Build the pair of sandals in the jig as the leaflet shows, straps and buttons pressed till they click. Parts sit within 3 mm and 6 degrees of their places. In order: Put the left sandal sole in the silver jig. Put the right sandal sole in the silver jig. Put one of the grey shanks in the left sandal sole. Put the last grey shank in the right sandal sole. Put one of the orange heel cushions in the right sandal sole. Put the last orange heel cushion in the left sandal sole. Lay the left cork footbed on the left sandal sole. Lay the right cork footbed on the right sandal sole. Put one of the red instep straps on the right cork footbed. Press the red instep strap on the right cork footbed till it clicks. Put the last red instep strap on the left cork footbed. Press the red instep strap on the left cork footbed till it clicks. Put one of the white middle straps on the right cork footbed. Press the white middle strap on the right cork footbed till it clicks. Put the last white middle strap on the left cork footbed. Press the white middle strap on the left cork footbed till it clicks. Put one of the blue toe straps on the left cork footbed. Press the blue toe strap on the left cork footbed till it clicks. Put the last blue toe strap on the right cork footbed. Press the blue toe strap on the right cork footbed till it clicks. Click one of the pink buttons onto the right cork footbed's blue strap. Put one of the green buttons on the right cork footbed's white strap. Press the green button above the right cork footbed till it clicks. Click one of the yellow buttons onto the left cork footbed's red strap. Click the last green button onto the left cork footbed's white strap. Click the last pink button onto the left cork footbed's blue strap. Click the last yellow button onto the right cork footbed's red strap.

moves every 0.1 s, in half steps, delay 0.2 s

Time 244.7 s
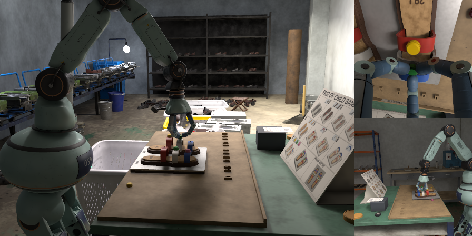C512 R501590578506598484560509580012t500485632i512507632m487507632e442460582

hold
hold
hold
R500506500
R500510500
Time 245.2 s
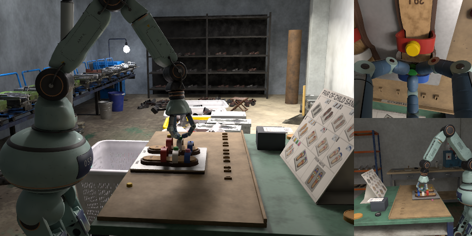C512 R501591578506598484560509580012t500485632i512507632m488507632e443461582

R500512500
R500514500t500503499i495497497
Ri494497496m505498497
Rt500504499
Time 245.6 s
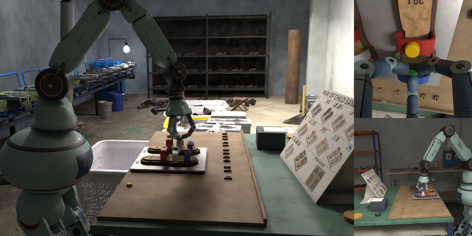C512 R501592578507598484560509579013t500485631i512506631m487506631e443461582

Ri494497497
hold
Rt500503500i496498498m504498499
R501510498t500501500i498499500m502499500
R501506498t500499500i501500500m499500500
R500502500t500497500i503501500m497501500
R500498500
R500484500i502501500
R500470500t500499501i502502501m499502501
